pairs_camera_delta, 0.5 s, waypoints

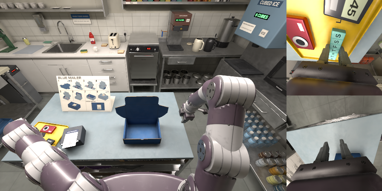R 265 153 758, 0 57 82, 0 82 -57, 36. L -746 301 769, -34 63 70, -21 67 -71, 31. Base. Head 0 43. Camera 1653, 0 -73 -69

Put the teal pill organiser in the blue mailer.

R: position x=+0 y=+0 z=+0 rotation rx=+0.1 ry=+0.0 rz=+0.0 | L: position x=+83 y=-63 z=-54 rotation rx=+0.1 ry=+6.1 rz=+5.4 grip=-3 | base forward=+0 left=+0 turn_left=+0.0
